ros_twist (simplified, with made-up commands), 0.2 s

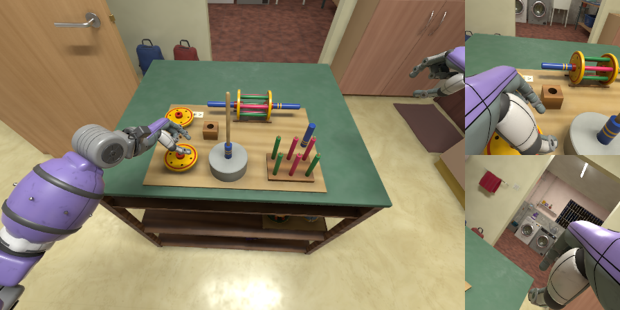R 597 -411 274, 55 15 -82, 79 21 57, 17, tips 15 24 124, 15 69 125, 6 44 74, -10 40 66. L 512 151 118, 13 -63 -77, -98 -19 0, 22, tips 15 -21 124, 15 -73 126, 6 -44 71, -10 -40 64. Base. Head 3 53. Camera 159 4 549, 60 3 -80, 5 -100 0

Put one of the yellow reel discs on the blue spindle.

right_twist: {linear: {x: 0.000, y: 0.000, z: 0.000}, angular: {x: 0.00, y: 0.00, z: 0.00}}
right_gripper: {position: 0.018}
right_thumb: {thumb_x: 0.000, thumb_y: 0.000, thumb_z: 0.000}
right_index: {index_x: 0.000, index_y: 0.000, index_z: 0.000}
right_middle: {middle_x: 0.000, middle_y: 0.000, middle_z: 0.000}
right_ring: {ring_x: 0.000, ring_y: 0.000, ring_z: 0.000}
left_twist: {linear: {x: 0.043, y: 0.178, z: -0.071}, angular: {x: 0.11, y: 0.01, z: -0.22}}
left_gripper: {position: 0.023}
left_thumb: {thumb_x: 0.000, thumb_y: 0.000, thumb_z: 0.000}
left_index: {index_x: 0.000, index_y: 0.000, index_z: 0.000}
left_middle: {middle_x: 0.000, middle_y: 0.000, middle_z: 0.000}
left_ring: {ring_x: 0.000, ring_y: 0.000, ring_z: 0.000}
cmd_vel: {linear: {x: 0.000, y: 0.000}, angular: {z: 0.00}}
head: {pan: 0.00, tilt: 0.00}
